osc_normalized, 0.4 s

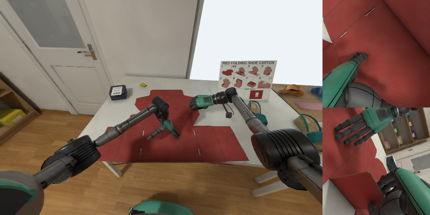R 649 -136 861, 41 29 -87, -22 95 21, 15, tips 15 32 124, 21 64 125, 4 60 125, -13 58 122, -28 62 109. L 457 65 818, -8 49 -87, -17 85 49, 96, tips 65 30 103, 27 -144 97, 6 -163 88, -18 -144 98, -39 -123 85. Base. Head 7 39. Camera 115 11 1357, 72 10 -69, 12 -99 -1

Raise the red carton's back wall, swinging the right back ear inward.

[0.007, 0.005, -0.039, 0.013, 0.002, 0.001, 0.94, 0.001, 0.030, 0.000, 0.000, -0.032, 0.000, 0.000, -0.039, 0.001, 0.000, -0.032, -0.002, 0.000, -0.040, 0.000, 0.000, 0.000, 0.000, 0.000, 0.000, 0.000, -1.00, 0.000, 0.000, 0.000, 0.000, -0.019, -0.027, -0.030, 0.020, 0.023, 0.000, -0.001, 0.000, 0.000, 0.000, 0.000, 0.000, 0.000, 0.000, 0.000, 0.000]
